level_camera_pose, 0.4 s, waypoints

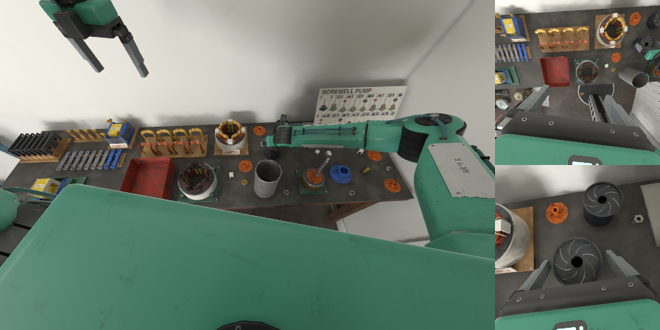R 136 668 515, -4 86 51, 99 -1 10, 110. L -306 225 399, 0 100 0, 98 0 -18, 110. Base. Camera 751, 0 86 50, 100 0 0
R534667379496586551599499510110 L423556350500600500598500482110 B500500500

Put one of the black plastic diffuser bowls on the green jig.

R534667379496586551599499510086
